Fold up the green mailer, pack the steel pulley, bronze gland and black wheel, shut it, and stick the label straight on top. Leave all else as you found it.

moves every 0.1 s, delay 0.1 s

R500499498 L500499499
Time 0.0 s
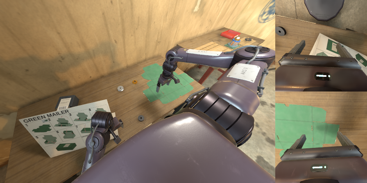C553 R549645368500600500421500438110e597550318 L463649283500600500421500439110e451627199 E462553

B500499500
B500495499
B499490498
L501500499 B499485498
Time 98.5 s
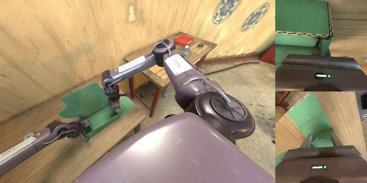C553 R463657331497600502517502401058e530556343 L401675303471588538421500439013e384575219 E462553

R520510525495534500500
R520510524496535501500
R520510525496535501500
R519511525496534501500
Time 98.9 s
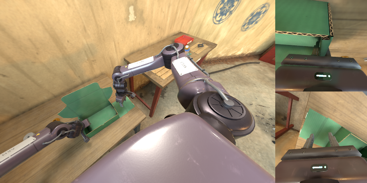C553 R472662343495600497464495407050e541560343 L401675303471588538421500439013e384575219 E462553

R517516522496532500500e513508498
R514521519497528500500
R506523510498517500500
R500523501
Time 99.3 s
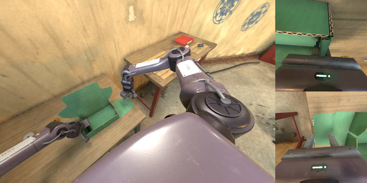C553 R479668353492599494424490435050e548564343 L401674303471588538421500439013e384575219 E462553

R497519498
R497514498
R497507497501500500500
R495502495
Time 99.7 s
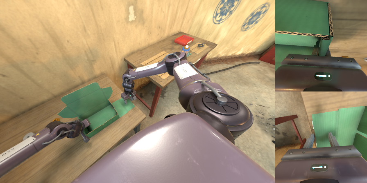C553 R479677353492599493421489439050e545569342 L401674303471588538421500439013e384575219 E462553

R493502493 L501509500
R491501492 L503509501
R492499492
R494496494
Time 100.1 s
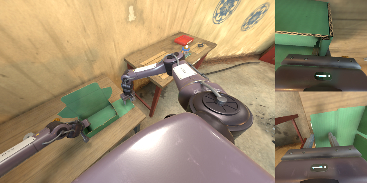C553 R478677352493600495421492439051e544569342 L400675303471588538420500439013e384575219 E462553

R494493494
R493490494
R492487493497499504500
R492485493496499505500
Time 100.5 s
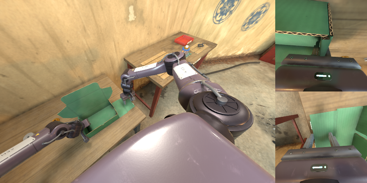C553 R478675352494600495421492439052e544568342 L401674302471588538420500440013e384575219 E462553

R490484492495500507500e508493501
R489484491493500509500
R488485490492499509500
R486486489493499509500
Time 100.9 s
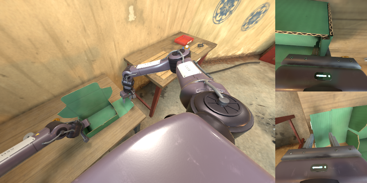C553 R476668351486598490422483440052e549565342 L400674303471588538420500440013e384575219 E462553

R484489487495499507500 L501509500
R482492485496499505500 L500509499
R479494483497499504500
R476495481 L500510499
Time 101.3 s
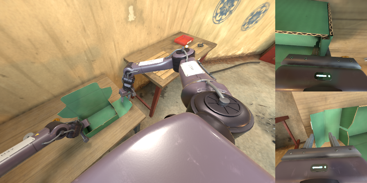C553 R473662349480597484423474442052e551564342 L400674303471588538420500440013e383575219 E462553

R477500481
R480505484
R487510489
R495512495 L500510499
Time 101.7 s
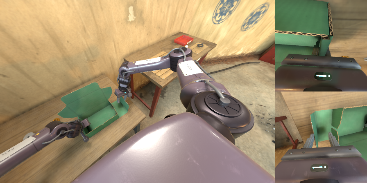C553 R466658345479596484423474442050e547564344 L400674304471588539420501439013e383575220 E462553

R507513505501499499500
R517512512504499495500
R519504514505499494500e501494501
R517493512504499495500
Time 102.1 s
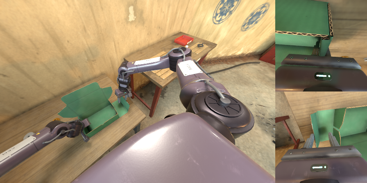C553 R470659347484598487422479441050e547563343 L400674303471588538420500439013e383575220 E462553

R511490507503500497500
hold
hold
hold
